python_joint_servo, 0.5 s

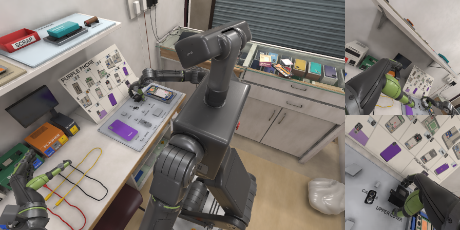R joints 46 40 -49 103 32 -78 46, 545 -204 15, 1 -1 -100, 100 -1 1, 74, tips 15 2 124, 24 92 125, 6 91 125, -10 40 67, -22 39 60. L joints -6 47 51 115 109 -68 45, 386 375 309, 29 -94 -17, -95 -28 -11, 96, tips 15 12 123, 21 -106 124, 4 -106 125, -13 -107 122, -28 -104 102. Torso joints 445. Base. Camera -57 413 773, 33 -58 -75, -88 -48 -1
right.servo_j([0.794, 0.705, -0.855, 1.800, 0.558, -1.368, 0.809])
right.gripper.move(0.074)
right.move_thumb(0.015, 0.002, 0.124)
right.move_index(0.024, 0.092, 0.125)
right.move_middle(0.006, 0.091, 0.125)
right.move_ring(-0.010, 0.040, 0.067)
right.move_little(-0.022, 0.039, 0.060)
left.servo_j([-0.099, 0.823, 0.885, 2.000, 1.904, -1.190, 0.780])
left.gripper.move(0.096)
left.move_thumb(0.015, 0.012, 0.123)
left.move_index(0.021, -0.106, 0.124)
left.move_middle(0.004, -0.106, 0.125)
left.move_ring(-0.013, -0.107, 0.122)
left.move_little(-0.028, -0.104, 0.102)
torso.move(0.445)
base.move(0.000, 0.000, 0.000)

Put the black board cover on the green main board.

right.servo_j([0.794, 0.705, -0.855, 1.801, 0.558, -1.368, 0.810])
right.gripper.move(0.058)
right.move_thumb(0.015, 0.011, 0.124)
right.move_index(0.023, 0.082, 0.125)
right.move_middle(0.006, 0.083, 0.125)
right.move_little(-0.021, 0.039, 0.060)
